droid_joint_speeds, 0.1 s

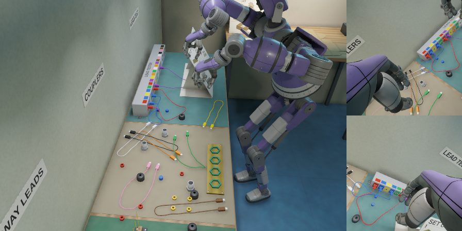R joints 144 13 -96 98 83 -104 115, 500 2 332, 1 0 -100, 82 -57 1, 23, tips 15 28 124, 24 65 125, 6 66 125, -10 40 66. L joints 149 66 -106 98 107 -64 -4, 531 270 333, 1 -1 -100, -82 57 -1, 23, tips 14 -28 124, 24 -66 125, 6 -66 125, -10 -40 66. Torso joints 425. Base. Camera 903 1250 966, -19 -77 -60, -97 24 -1

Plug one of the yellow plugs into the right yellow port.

[-0.16, -0.16, -0.05, 0.07, -0.08, 0.03, 0.26, 0.76, 0.000, 0.000, 0.000, 0.000, 0.000, 0.000, 0.000, 0.000, 0.000, 0.000, 0.000, 0.000, 0.00, 0.00, 0.00, -0.01, 0.00, 0.00, -0.01, 0.76, 0.000, 0.000, 0.000, 0.000, 0.000, 0.000, 0.000, 0.000, 0.000, 0.000, 0.000, 0.000, 0.000, 0.000, 0.000, 0.00]
